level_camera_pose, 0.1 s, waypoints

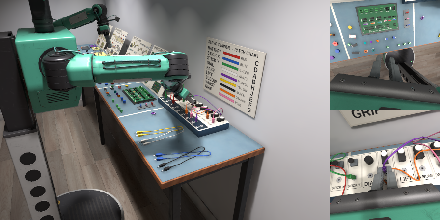R 149 585 1297, 62 71 33, 46 1 -89, 10. L -345 325 1557, 21 97 -13, 12 -16 -98, 19. Base. Camera 669, 0 44 90, 100 0 0
R537646574562571533546501411010 L414581639521597487512484402019 B500500500

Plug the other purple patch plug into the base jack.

R537649574562571532546500411000 L414581639522597488512485402019
